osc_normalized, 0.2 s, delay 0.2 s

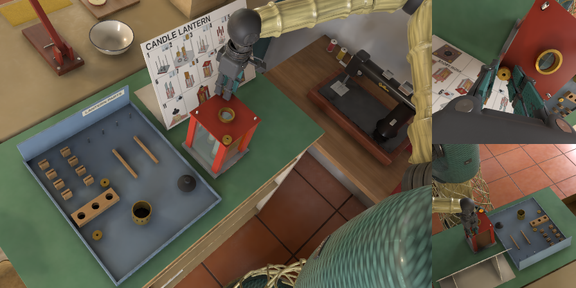R 638 -277 215, 0 0 -100, -6 100 0, 29. Base. Camera 356 394 1056, 19 -50 -85, -79 -59 17

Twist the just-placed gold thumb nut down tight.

[0.003, -0.001, 0.000, -0.004, 0.003, -0.618, 0.67, 0.000, 0.000, 0.000]
